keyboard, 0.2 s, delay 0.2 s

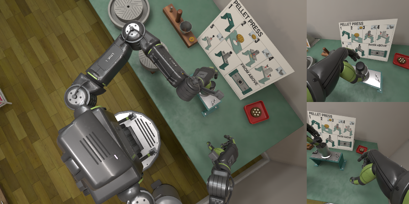R 271 873 -37, -18 87 46, 93 0 37, 41, tips 15 8 125, 15 85 125, 6 43 74, -10 40 66, -22 39 60. L 248 863 205, 39 91 -16, -38 0 -92, 57, tips 16 -11 124, 24 -83 126, 7 -83 125, -10 -41 62, -21 -39 57. Base. Camera 1106, 0 99 14, 100 0 0

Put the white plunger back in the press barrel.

L> a14 r22 w6 x1 ring 0 -1 1
